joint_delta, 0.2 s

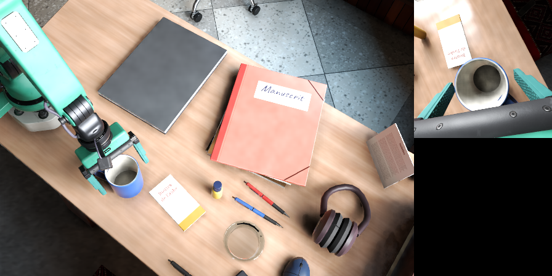R joints 6 5 146 7 -171, 332 -36 783, 39 -4 -92, -25 -97 -6, 110. Camera 696 -205 1724, -25 35 -90, 80 60 1

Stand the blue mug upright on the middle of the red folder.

R500519499481500500
